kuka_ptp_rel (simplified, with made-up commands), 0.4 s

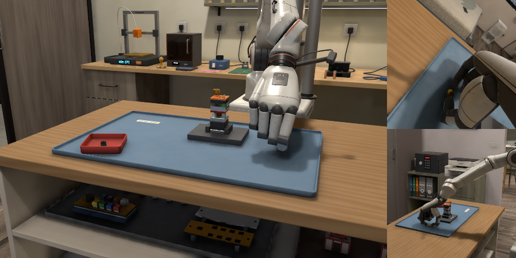R joints -18 23 100 -24 27 19, 694 204 10, -4 -1 -100, 99 11 -4, 14, tips 25 41 155, 25 92 157, 9 62 105, -14 57 94, -30 55 84. Torso joints 372. Base. Camera 1500 342 312, -87 -40 -30, -42 91 1

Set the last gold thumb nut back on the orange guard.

PTP_REL {A1 0.04, A2 0.57, A3 0.38, A4 -0.36, A5 -1.06, A6 0.94}
GRIP(14.8)
